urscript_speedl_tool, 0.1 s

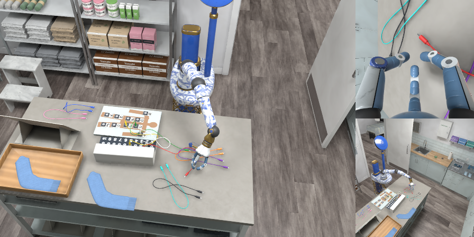R 135 1727 1069, -42 72 -55, 44 70 57, 24, tips 0 -20 147, 18 10 147, -17 10 147. Base. Camera 1796, 1 76 65, 100 -1 0

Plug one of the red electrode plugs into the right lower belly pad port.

speedl(in_tool([0.078, -0.034, 0.136, 0.00, 0.06, 0.07]), a=5)
rq_move(212)
set_thumb([0.000, 0.000, 0.000])
set_index([0.000, 0.000, 0.000])
set_middle([0.000, 0.000, 0.000])
set_base([0.000, 0.000, 0.00])
